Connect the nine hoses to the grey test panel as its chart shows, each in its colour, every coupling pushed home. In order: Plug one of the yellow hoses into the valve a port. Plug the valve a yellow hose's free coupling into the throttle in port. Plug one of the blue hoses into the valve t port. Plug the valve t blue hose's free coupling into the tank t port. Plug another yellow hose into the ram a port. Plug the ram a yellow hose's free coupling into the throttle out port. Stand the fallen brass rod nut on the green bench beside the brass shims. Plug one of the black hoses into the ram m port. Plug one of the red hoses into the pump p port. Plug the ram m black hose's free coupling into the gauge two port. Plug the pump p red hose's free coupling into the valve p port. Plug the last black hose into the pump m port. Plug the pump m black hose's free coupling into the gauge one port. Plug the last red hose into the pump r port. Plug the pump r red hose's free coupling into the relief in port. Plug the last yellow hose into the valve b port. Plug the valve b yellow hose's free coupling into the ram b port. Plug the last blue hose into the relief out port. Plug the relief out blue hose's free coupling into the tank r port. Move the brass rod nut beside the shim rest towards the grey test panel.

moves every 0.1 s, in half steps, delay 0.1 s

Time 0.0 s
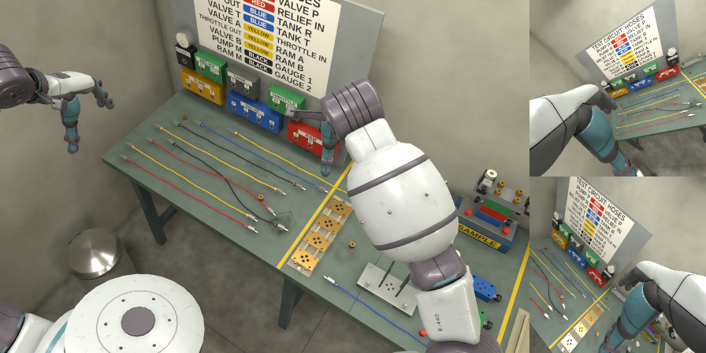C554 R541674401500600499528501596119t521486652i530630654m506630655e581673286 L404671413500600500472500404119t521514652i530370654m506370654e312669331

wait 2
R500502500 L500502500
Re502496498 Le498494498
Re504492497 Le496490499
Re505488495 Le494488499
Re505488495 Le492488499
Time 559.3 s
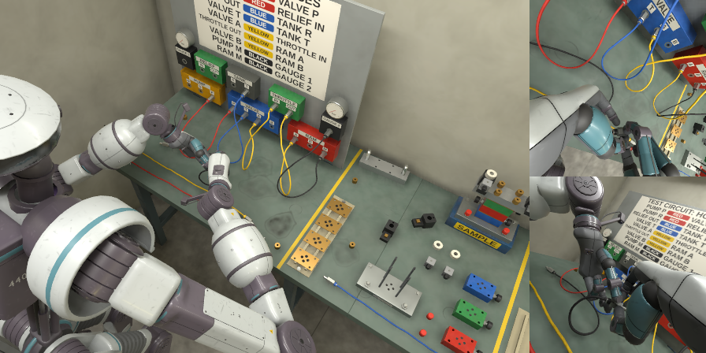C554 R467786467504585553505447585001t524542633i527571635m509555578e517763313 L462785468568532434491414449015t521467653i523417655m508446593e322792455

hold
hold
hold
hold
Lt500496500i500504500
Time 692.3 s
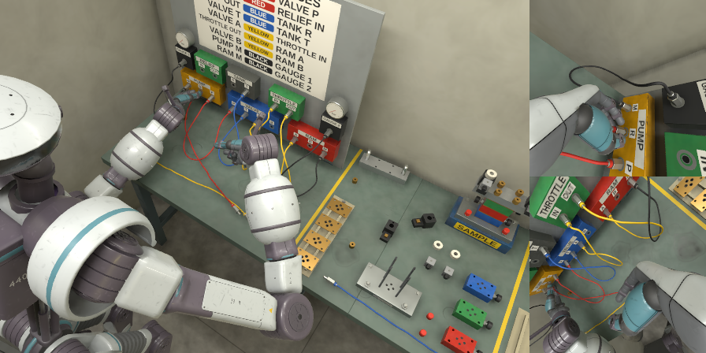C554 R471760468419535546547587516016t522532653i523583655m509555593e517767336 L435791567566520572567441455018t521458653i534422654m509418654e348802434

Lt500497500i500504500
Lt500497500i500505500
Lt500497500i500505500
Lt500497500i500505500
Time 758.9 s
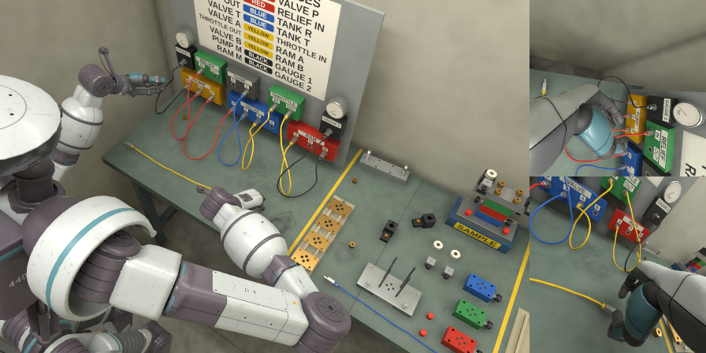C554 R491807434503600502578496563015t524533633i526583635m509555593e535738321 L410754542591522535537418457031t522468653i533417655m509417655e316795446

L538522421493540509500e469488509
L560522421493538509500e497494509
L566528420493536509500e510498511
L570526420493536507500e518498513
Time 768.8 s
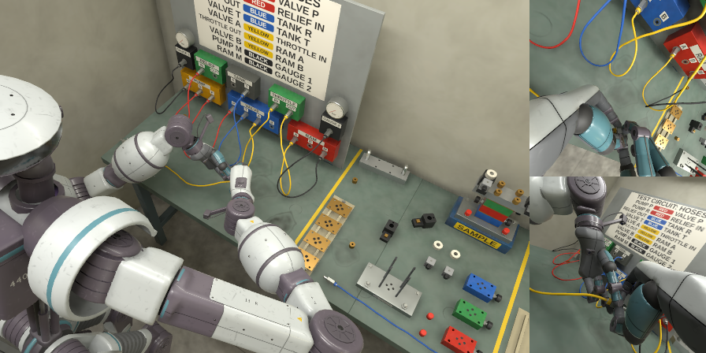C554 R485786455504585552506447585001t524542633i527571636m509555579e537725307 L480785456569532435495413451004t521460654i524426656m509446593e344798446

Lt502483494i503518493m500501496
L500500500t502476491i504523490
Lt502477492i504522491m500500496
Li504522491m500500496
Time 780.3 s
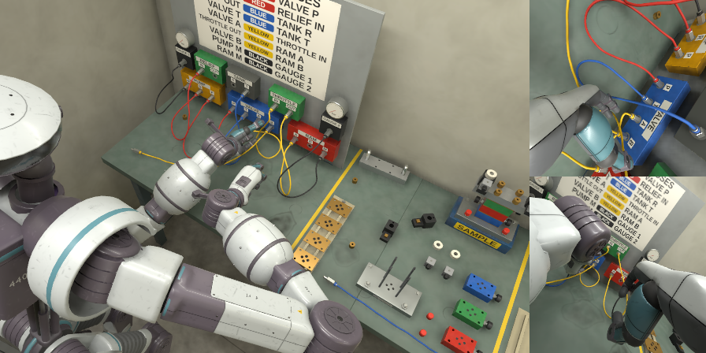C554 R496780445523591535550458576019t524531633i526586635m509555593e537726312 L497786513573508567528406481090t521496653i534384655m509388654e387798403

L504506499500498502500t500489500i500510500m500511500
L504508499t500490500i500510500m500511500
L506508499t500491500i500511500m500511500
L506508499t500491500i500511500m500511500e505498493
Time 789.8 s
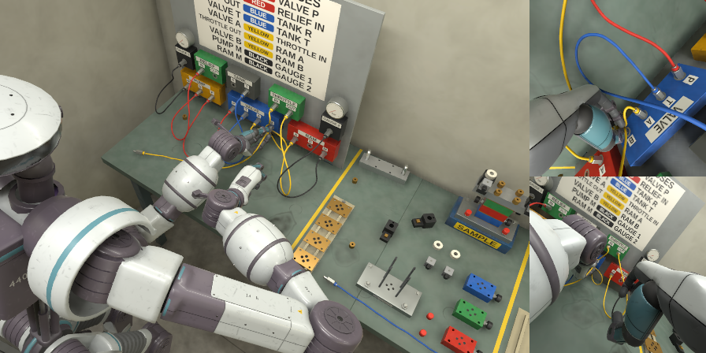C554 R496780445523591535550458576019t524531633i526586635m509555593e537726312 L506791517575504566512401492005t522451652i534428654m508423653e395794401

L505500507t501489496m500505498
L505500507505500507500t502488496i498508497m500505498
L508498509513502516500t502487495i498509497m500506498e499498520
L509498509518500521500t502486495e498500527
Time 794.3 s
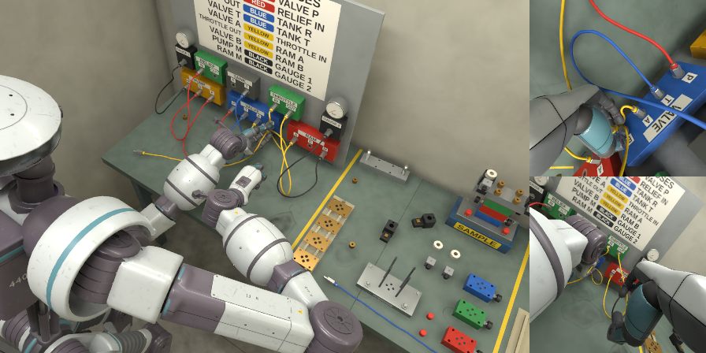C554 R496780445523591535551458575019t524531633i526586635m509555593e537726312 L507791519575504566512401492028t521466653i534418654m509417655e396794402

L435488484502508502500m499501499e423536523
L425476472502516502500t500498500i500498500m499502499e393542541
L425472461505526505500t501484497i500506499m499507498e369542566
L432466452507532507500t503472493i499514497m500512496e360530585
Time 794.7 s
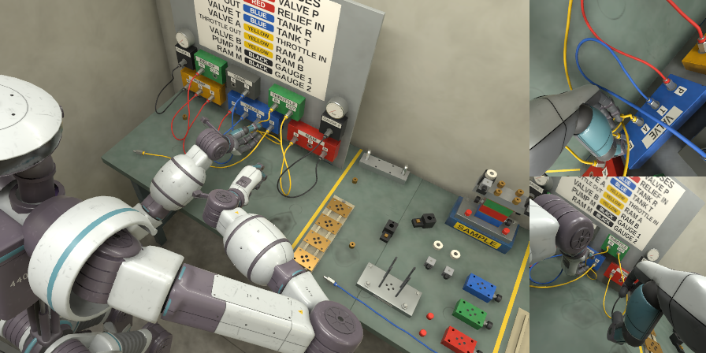C554 R496780445523591535551458576019t524531633i526586635m509555593e537726312 L497789516577504564513401491037t521471653i533411655m509416654e381800406

L433468448508536509500t504467488i499518495m500515494e372520575
L435466450508538509500t499511503i501500501m501495502e393510554
L441468449508538509500e409504541
L446468452507534507500i501492503m500489504e417500540
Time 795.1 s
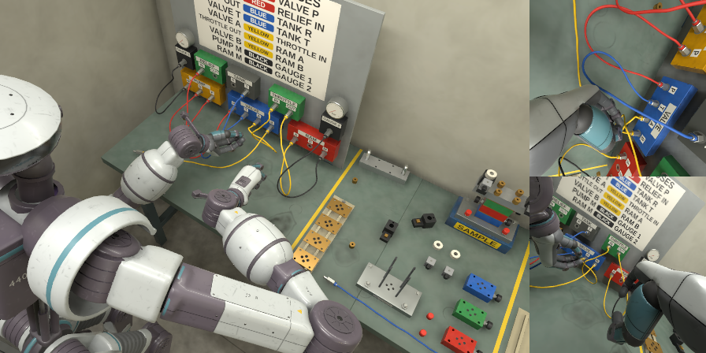C554 R495780445523591535550458576019t524531633i526586635m509555593e537726312 L481782503590507543515403483000t524444646i533425652m509428650e355805420

L456476463505526505500e425494549
L470482476503520504500e444492543
L486490488502512502500e472494525
L495498497
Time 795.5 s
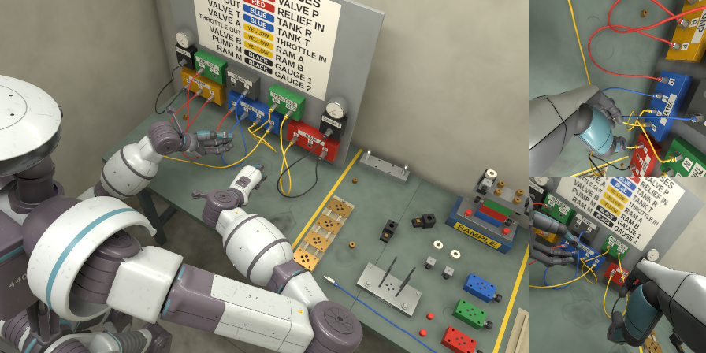C554 R495780445523591535550458576019t524531633i526586635m509555593e537726312 L472777494596510525516404476029t521466653i534417655m509417654e340804428

hold
hold
hold
Lt500501500i500498501m500501500
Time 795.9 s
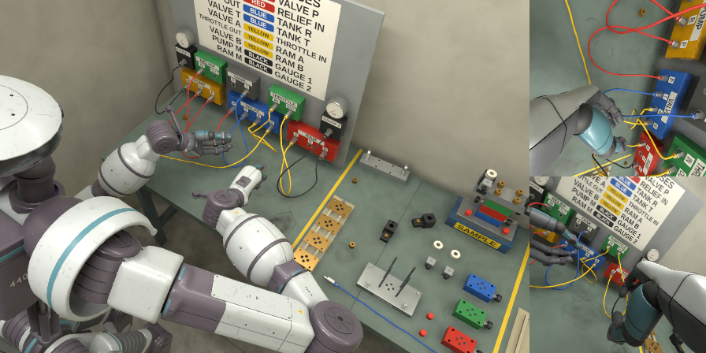C554 R496780445523591535551458576019t524531633i526586635m509555593e538726312 L471776494597510523516404476029t521467653i534417655m509417654e339804429

Lt500510502i499488503m499508496
Lt499526502i496474502m498525474
Lt500535501i492463499m499528452
Lt501533498i490467496m501516450
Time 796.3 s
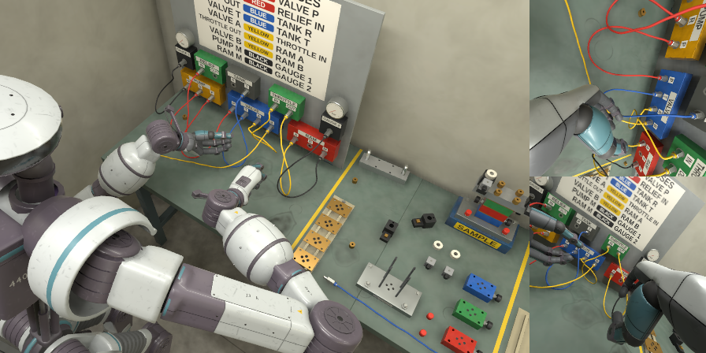C554 R496780445523591535550458576019t524531633i526586635m509555593e537726312 L471776494597510523516404475041t521477655i532404657m507429646e339804429

Lt501523496m501501469
Li496493497m501500486
hold
Li499497499
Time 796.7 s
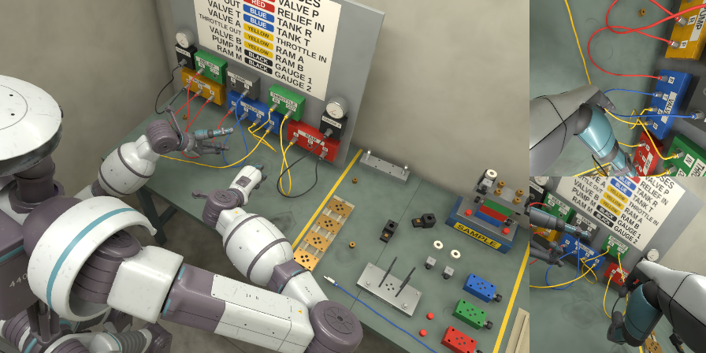C554 R496780445523591535550458576019t524531633i526586635m509555593e537726312 L471776494597510523516404475082t522512653i523374654m508444596e339804429

Lm500500499
Rt501498504i499503506
Rt501487515i497516516
Rt501472520i496532518
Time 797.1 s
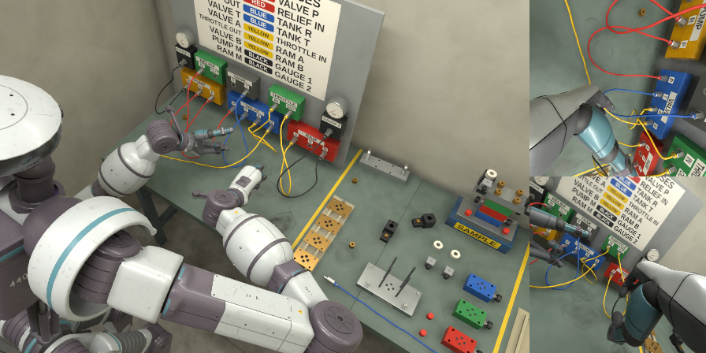C554 R496780445523591535550458576020t524530634i525587637m509555593e537726312 L471776494597510523516404475085t521513652i522371653m509446593e339804429

Rt501464514i498536510
Rt497471504i500522502
Rt496484499i500510498
Rt497492498
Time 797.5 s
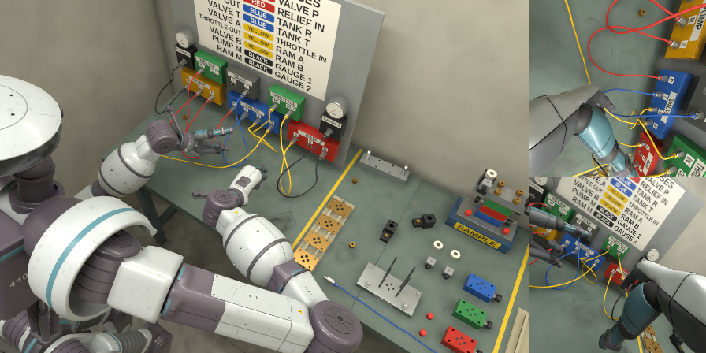C554 R496780445523591535551458576076t525494653i522626654m509555593e537726312 L471776494597510523516404475085t521513652i522371653m509446593e339804429

hold
hold
hold
hold
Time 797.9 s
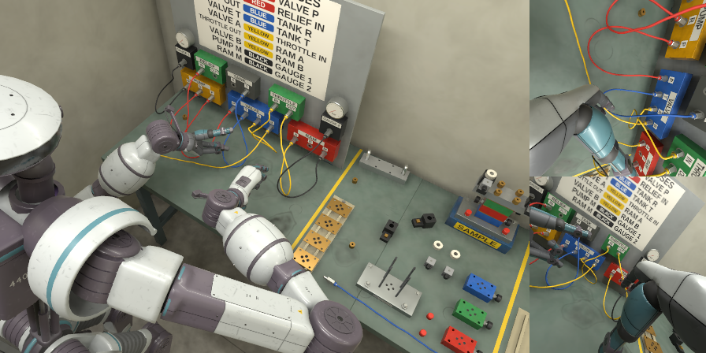C554 R496780445523591535550458576085t522486652i521629653m509555593e537726312 L471776494597510523516404475085t521513652i522371653m509446593e339804429

Rt499503501i500498501 L500500500500500502500
R496498503501504506500t500510502i500489502 L497498496505504505500t500497501i500504501
R491498508504510514500t500513502i500486502 L492498491510508511500t500494501i500507502
R486496512505514521500t500513501i500486501 L486498488515512518500t500491501i500509501
R484496515506518527500t500511500i500489500 L484498486520516523500t500489500i500510500e494492523
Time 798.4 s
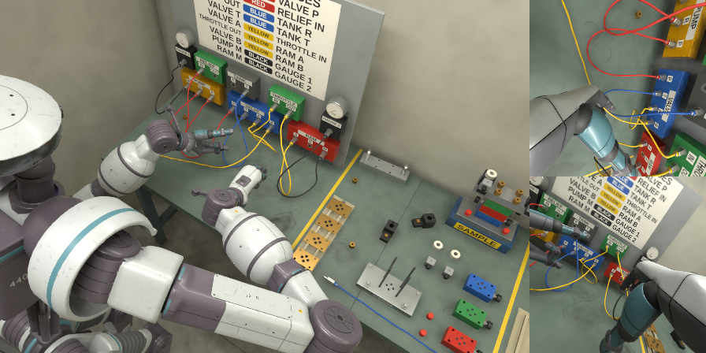C554 R495780446520591536555460573071t522495653i521619655m509555593e537727313 L471776493597513521519406471080t522511653i522375654m509446593e338804431

R482494515505520530500t500509500i500490500 L483496484522518525500t500489500i500510500e502496512
R482494515505520532500t500510500i500490500 L485496482522518525500t500489500i500510500e499492518
R484494515503520532500t500510500i500490500 L485494482523518527500t500490500i500510500e490486538
R484496517501518532500t500509500i500489500 L485494482525518526500t500491499i500511496e485480547
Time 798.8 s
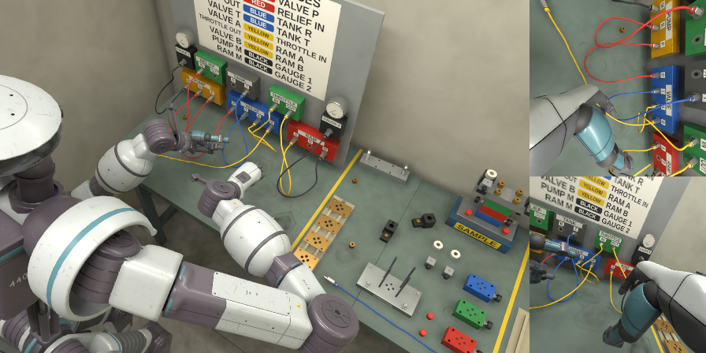C554 R491779449507593537570469564054t522506654i521606655m509555593e537731318 L467776489596526513529414457062t522498653i522386654m509446593e337802435

R484496517501518532500t500509500i501489500 L483498482522516525500t500490493i500510490e485480547
R482496515501518532500t500509500i501489500 L485496482522516525500t502489485i502510485
R484496513501514530500t500509500i501489500 L487496482520516523500t502490483i502509485
R489496510500512524500t500510500i501494500 L490496485517514520500t502494487i503509491
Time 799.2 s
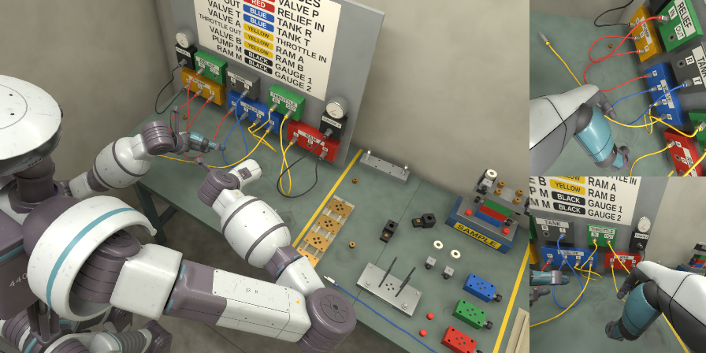C554 R486778452487591539585490552033t522519654i522591655m509555593e536734323 L463776485589544507538432437037t522482646i523404644m509446593e334798445

R493498507499508518500t499510500i500496500 L492498489512510514500t501494493i502509496
R495498507498506512500t500502499i500496499 L495498495508506509500t500495497i500502499
Rt500506498i501490498m500500497 Lt500493500i500503500
Rt500502500i500499500m500500501 Lt499499502i500502500
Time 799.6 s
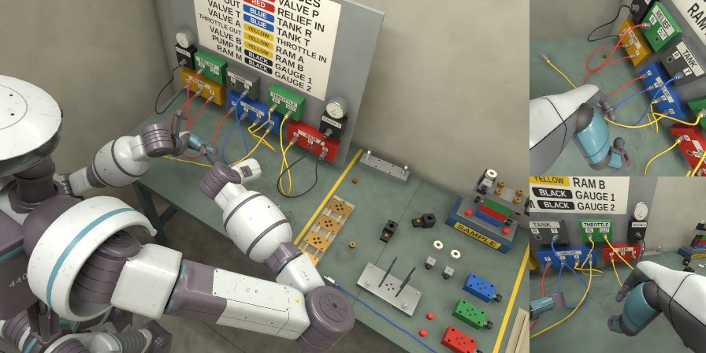C554 R483777454476589539589504545019t521530654i523584655m509555593e536735324 L461776482584553505540444428024t524474633i525414635m509446593e333796450

Rt500503500i500499500m500500501 L500500498t501496498i502510497m500500497
R500500498t501509499i501494499m500500498 L500500498t500499499i500502500m500500499
Rt500501500i500503500m499500500 Lt500497499m500500501
Rm500500501 Lt500493499i500504499m500500499
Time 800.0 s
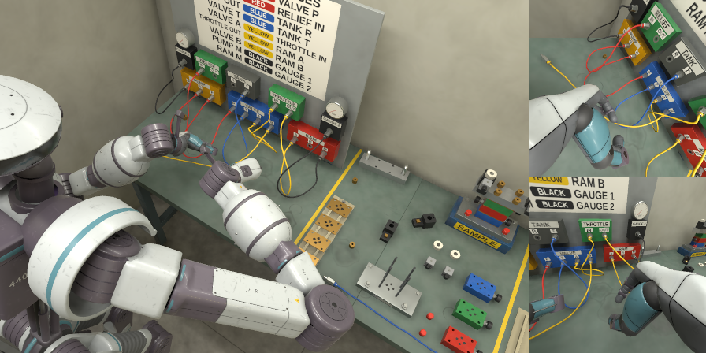C554 R483777454476589539589504545012t522534653i523579654m509555592e536735325 L461776482584554505540444428016t524469633i526420634m509446591e333796450

R498500502501500504500i499506501m500500502 L498500500503502504500t500499500i500499500m500500501
R496500503499502508500 L495500497507504507500t500500501
R495500505498506514500e503494504 L495498493509508509500t500502501
R493498507499508518500 L492498489512510512500
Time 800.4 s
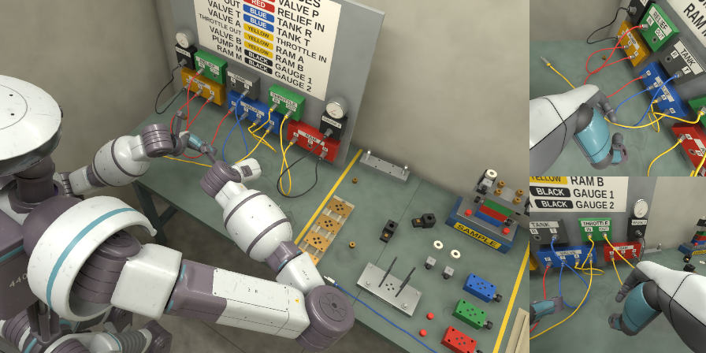C554 R483777454474588539589507545015t521533653i523583655m509555593e536735325 L461776482583556505541446426014t524467633i526418635m509446593e333795451

R490496512498510525500 L486498490517512518500e492480536
R488500512495510531500 L478502489522514523500
R486498514496510535500 L469502497522518525500
R486496514496510535500 L456506505523518527500
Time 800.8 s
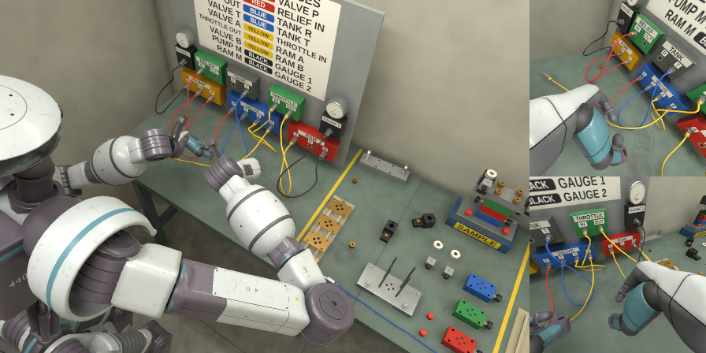C554 R480777456463584539590521539015t521533653i523583655m509555593e536735326 L458776480577563505540458418015t524467633i526417635m509446593e331791457

R486498512494510535500 L444510515523518527500e442462544
R486500512492510536500 L433514525520518525500e424456545
R488498514493508533500 L432516529518518523500e417454538
R489500510493506530500 L436518531518516521500e422458529
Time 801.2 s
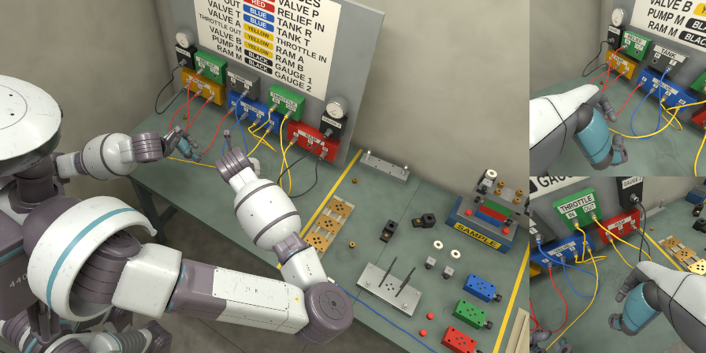C554 R477776459445574539584546530015t521533653i523583655m509555593e536736328 L447778482564576508534481408016t524467633i526417635m509446593e319784466

R493498507496504523500 L449510524515512516500e437464522
R497502505497502517500 L462510516508508513500
R498500502498502511500 L479504509505506507500
L493502505
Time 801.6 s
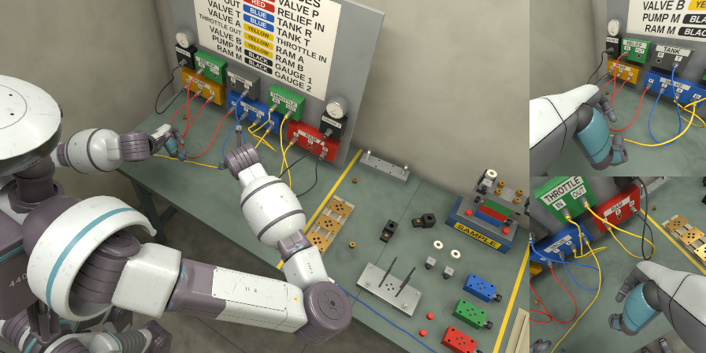C554 R474776461433563538573564524015t521533653i523583655m509555593e536737328 L433782488553584511526497403016t524467633i526417635m509446593e305776471

hold
L500500500
hold
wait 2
Le506522477
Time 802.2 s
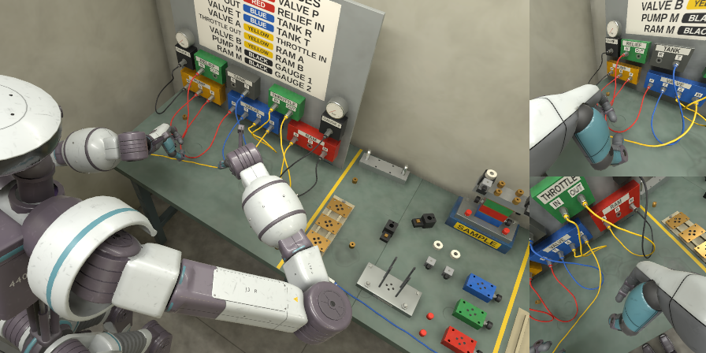C554 R474775461432562538572565523015t521533653i523583655m509555593e536737328 L432782488552584511525498403016t524467633i526417635m509446593e303775471

Le510546450
Le514554437
Le518552434
L500500500e521552432
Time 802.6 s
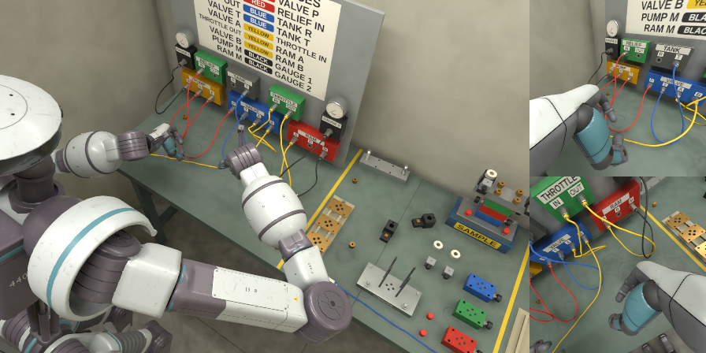C554 R474775461432562538572565523015t521533653i523583655m509555593e536737328 L432782488552585511524497403016t524467633i526417635m509446593e305782463

Le525552427
Le527548427
Le530544424
L500500500e534542422
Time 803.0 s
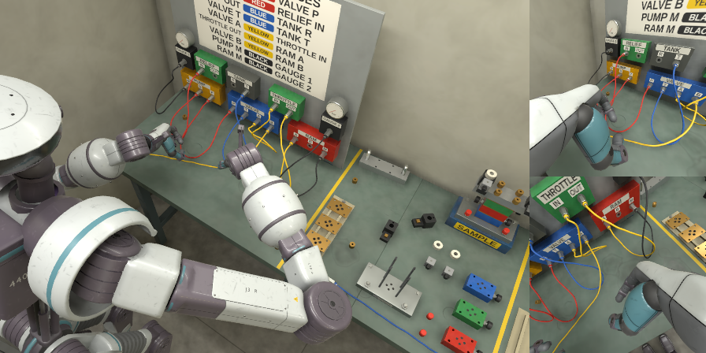C554 R474775461432562539572565523015t521533653i523583655m509555593e536737328 L432782488552585511524497403016t524467633i526417635m509446593e311793448

Le536540421
Le540536421
Le544534418
L500500500e542528422
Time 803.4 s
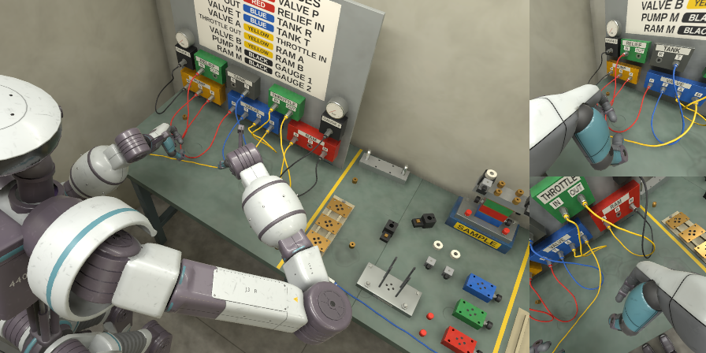C554 R474775461432562538572565523015t521533653i523583655m509555593e536737328 L432782488552585510524497403016t524467633i526417635m509446593e318802431

Le529516451
hold
hold
hold
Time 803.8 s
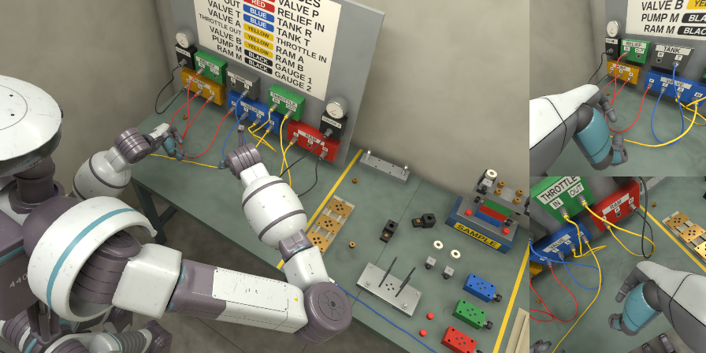C554 R474775461432562539572565523015t521533653i523583655m509555593e536737328 L432782488552585511524498403016t524467633i526417635m509446593e325805421

hold
R498500502499500504500 L486504504503500504500
R499500504498502511500 L473508510508504509500
R495500507497502517500 L458510517510508513500
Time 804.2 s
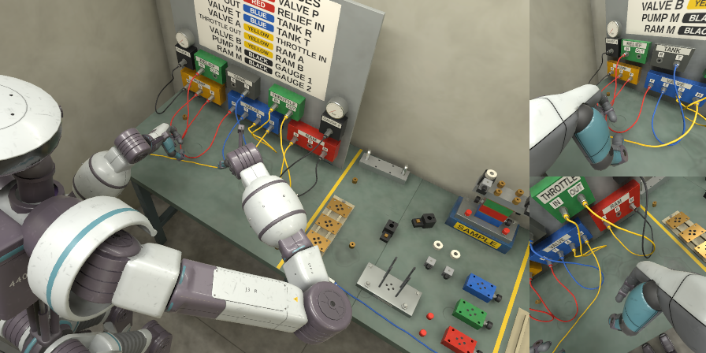C554 R474775461431561538571566523015t521533653i523583655m509555593e536737328 L431782489551585512524499403016t524467633i526417635m509446593e324805421

R491502508494504523500 L447512525513510516500
R489502510493504530500 L434516531517514520500e402470530
R489502510493504532500 L423520535520518523500e380458533
R491500509494504525500 L417522536522520525500e375448528
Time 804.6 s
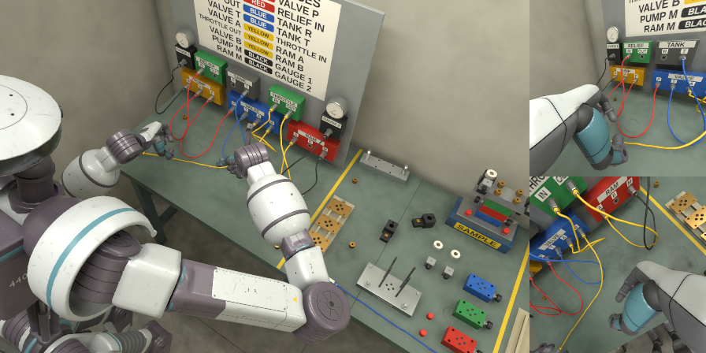C554 R472775463423551538560578518015t521533653i523583655m509555593e535739329 L420785493542589517516511402016t524467633i526417635m509446593e308801425

R493500505495502517500 L419522535520518525500e379440526
R498500502498500511500 L421520537517518528500e388434532
R500500500501500504500 L428518534511520529500
R500502500 L448514527500516524500
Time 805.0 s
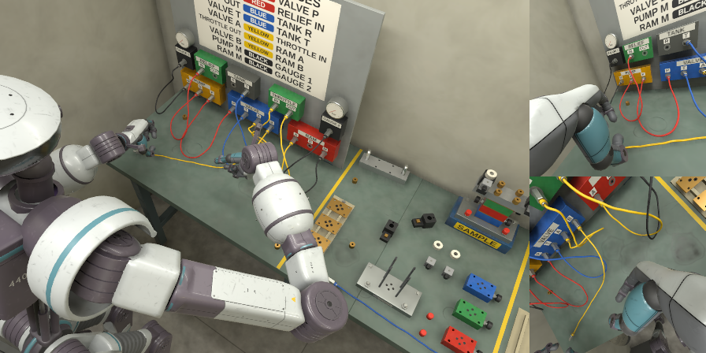C554 R470774464417541538549586514015t521533653i523583655m509555593e534740330 L401790502527593525499526404016t524467633i526417635m509446593e282789432

L469504519491512520500
L484502513490508516500
L491502508492504511500
L496500503
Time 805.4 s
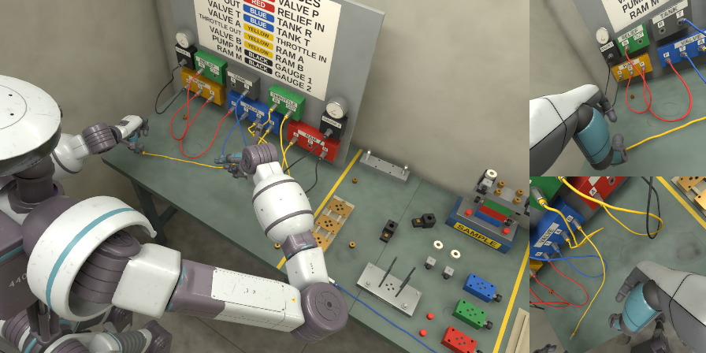C554 R470774464417540538548586514015t521533653i523583655m509555593e534740330 L393792506515597521486523404016t524467633i526417635m509446593e274780439

L498498500498500502500
hold
hold
hold
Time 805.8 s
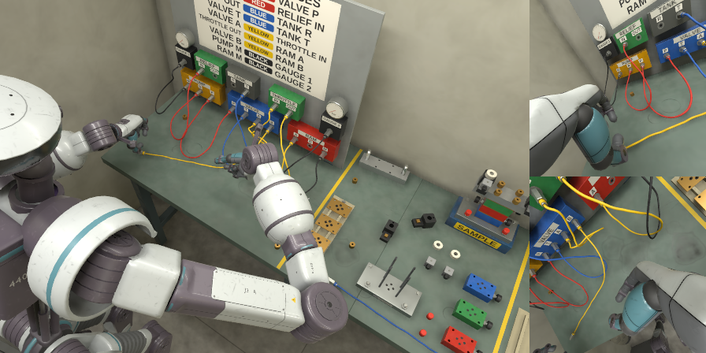C554 R470775464417540538548586514015t521533653i523583655m509555593e534740330 L392792506512598518484520403016t524467633i526417635m509446593e274780441

L500500502e509516482
Le524536460
Le534546448
Le538546445
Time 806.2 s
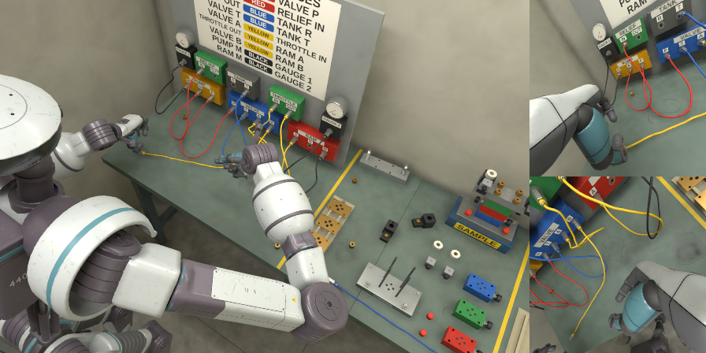C554 R470775465417540538548586514015t521533653i523583655m509555593e534740330 L392792506512598518484519403016t524467633i526417635m509446593e277783437

Le540544445
Le544542444
Le546540446
Le548538446
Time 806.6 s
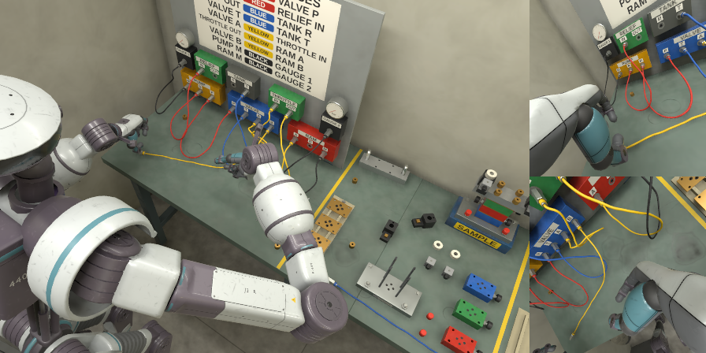C554 R470775464417540538548586514015t521533653i523583655m509555593e534740330 L392792506512598517484519403016t524467633i526417635m509446593e286792426

Le550536445
Le552534447
L500500500e556530446
Le555526451
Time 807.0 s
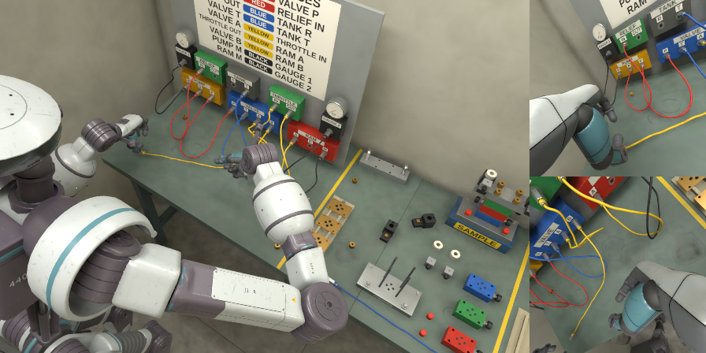C554 R470775464417540538548586514015t521533653i523583655m509555593e534740330 L392792506512598517484519403016t524467633i526417635m509446593e297800415

hold
hold
hold
L496504503496502503500
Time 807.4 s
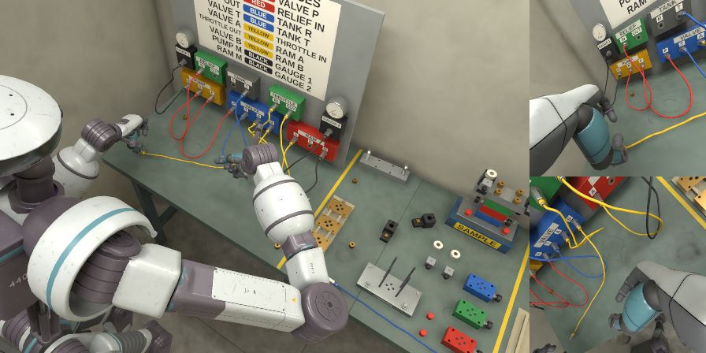C554 R470775464417540538548586514015t521533653i523583655m509555593e534740330 L392792506512598518484519403016t524467633i526417635m509446593e304803409

L495506505493504507500
L495508509488504512500
L491514509484504513500
L472540513486504512500
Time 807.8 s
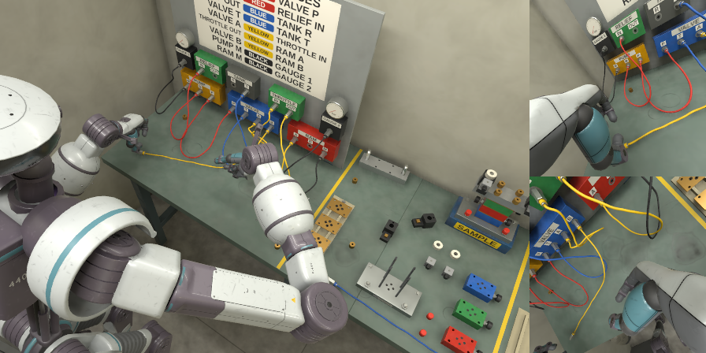C554 R470775464417540538548586514015t521533653i523583655m509555593e534740330 L391793507506599511480512403016t524467633i526417635m509446593e304803413

L453566512487504510500
L455564507493502505500
L468544505
L484522503
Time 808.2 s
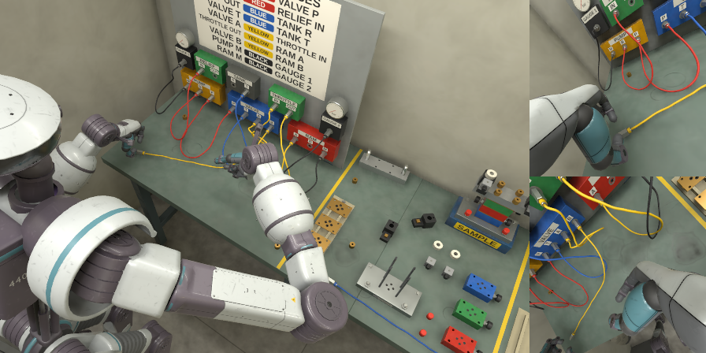C554 R470775464417540538548586514015t521533653i523583655m509555593e534740330 L382805509501600503478503403016t524467633i526417635m509446593e298801413

hold
L500500502
hold
hold
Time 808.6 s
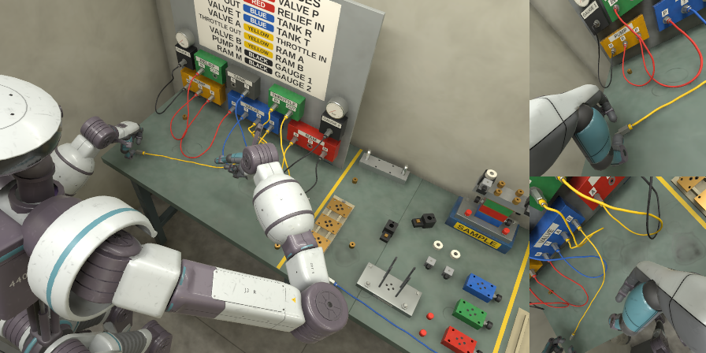C554 R470775464417540538548586514015t521533653i523583655m509555593e534740329 L381807509501600503478504403016t524467633i526417635m509446593e296800411

hold
L503512506500502500500
L504526510
L501532508
